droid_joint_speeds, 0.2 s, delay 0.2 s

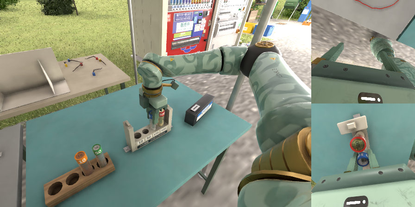R joints 114 65 -108 110 -117 97 -68, 475 -338 105, 1 0 -100, -99 15 -1, 28. L joints 31 134 -14 112 164 -102 38, 338 459 323, 0 0 -100, 0 -100 0, 110. Torso joints 251. Base. Head -44 38. Camera 166 -60 499, 57 -55 -61, -69 -72 0

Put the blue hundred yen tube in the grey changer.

[-0.03, -0.01, 0.00, 0.00, -0.01, -0.03, 0.02, 0.79, -0.01, 0.00, 0.01, 0.00, 0.00, 0.00, 0.00, 0.00, 0.000, 0.000, 0.000, 0.00, 0.00, 0.00]
